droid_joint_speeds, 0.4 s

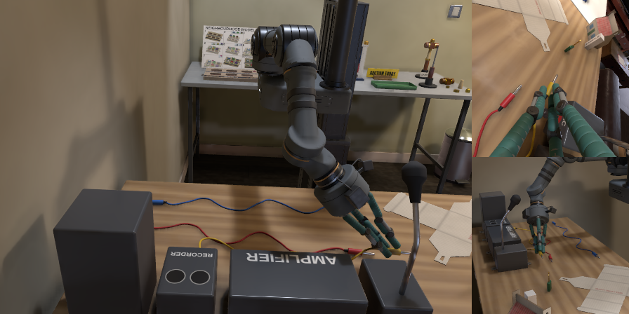R joints -61 -35 74 70 -96 -53 154, -111 631 72, -69 15 -71, -70 14 70, 16. Torso joints 788. Base. Camera 234 1310 588, -1 -91 -43, -100 -1 5

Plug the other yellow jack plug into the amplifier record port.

[0.72, -0.79, -0.55, 0.86, 0.81, 0.52, -0.53, 1.00, 0.001, 0.000, 0.000, 0.000]
